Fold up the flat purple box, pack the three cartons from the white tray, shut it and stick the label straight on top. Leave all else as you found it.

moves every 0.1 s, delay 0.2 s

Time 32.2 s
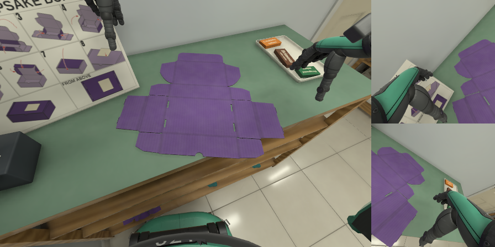C556 R580566333500600500488500599096t515488623i521606624m504606625r487607622l472604602e621496235 L458546350500600501512501401096t515512623i521394624m504394625r487393622l472396602e400535278 E493547

hold
E510500
E535500
E565500
E587500
E588500
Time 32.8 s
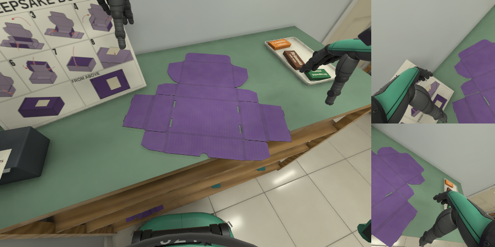C556 R588566327500600500496500600096t515488623i521606624m504606625r487607622l472604602e621496226 L467546353500600501505501400096t515512623i521394624m504394625r487393622l472396602e404535286 E498547

E566500
hold
hold
hold
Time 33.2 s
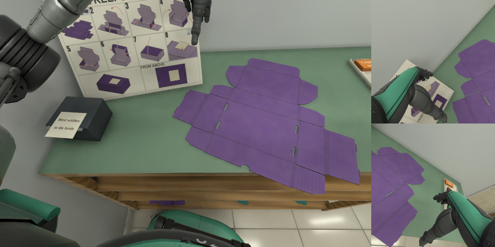C555 R615566293500600500529500596096t515488623i521606624m504606625r487607622l472604602e613496187 L509546357500600501472501404096t515512623i521394624m504394625r488393622l472396602e428535314 E517547

hold
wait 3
B500498501
B499492505
B498484511
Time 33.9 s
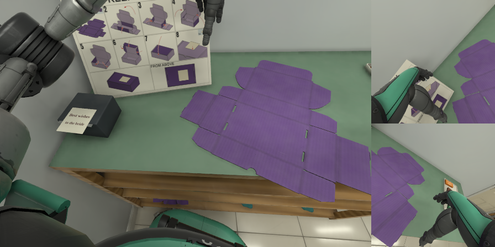C555 R617566289500600500532500595096t515488623i521606624m504606625r487607622l472604602e612496183 L513546356500600501469501405096t515512623i521394624m504394625r487393622l472396602e430536316 E519547

B497476517
B496469521
B495462525
B494457529
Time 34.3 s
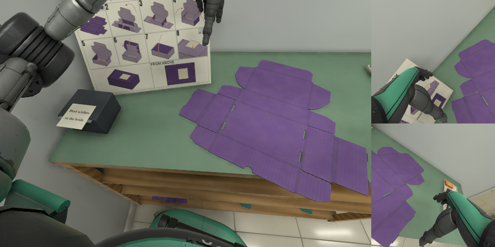C555 R617566289500600500532500595096t515488623i521606624m504606625r487607622l472604602e613496183 L513546356501600500469501405096t515512623i521394624m504394625r487393622l472396602e431535316 E519547

B494453533
B494449535
B494446537
B494446537
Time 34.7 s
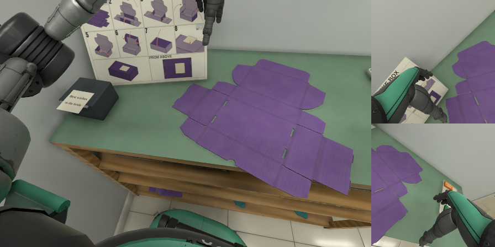C555 R617566289500600500532500595096t515488623i521606624m504606625r487607622l472604602e612496183 L513546356500600501469501405096t515512623i521394624m504394625r487393622l472396602e431536316 E519547

L501500500 B494446537
B494448536
B494450534
B495454531
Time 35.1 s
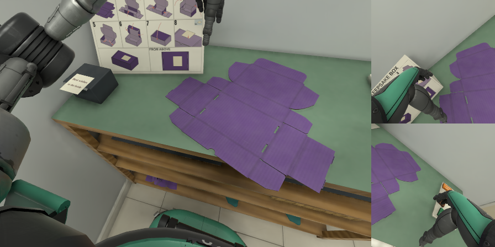C555 R617566289500600500532500595096t515488623i521606624m504606625r487607622l472604602e612496184 L513546356500600501469501405096t515512623i521394624m504394625r487393622l472396602e430536317 E519547

B495459528
B495465524
B496472519
B497479515
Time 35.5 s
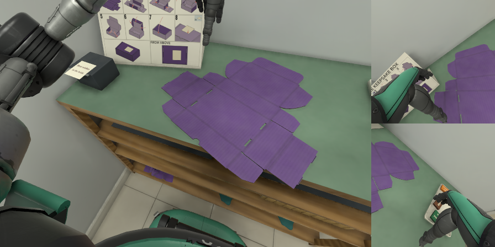C555 R617566289500600500532500595096t515488623i521606624m504606625r487607622l472604602e611496184 L513546356500600501469501405096t515512623i521394624m504394625r488393622l472396602e430536317 E519547

B498487509
hold
hold
hold
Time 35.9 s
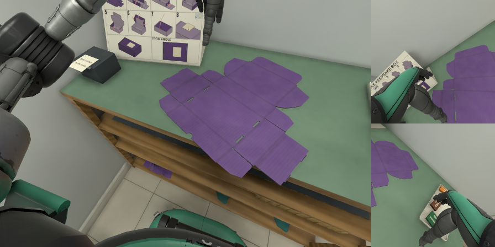C555 R617566289500600500532500595096t515488623i521606624m504606625r487607622l472604602e611496184 L513546356500600501469501405096t515512623i521394624m504394625r487393622l472396602e430536317 E519547

hold
hold
R501500499
hold
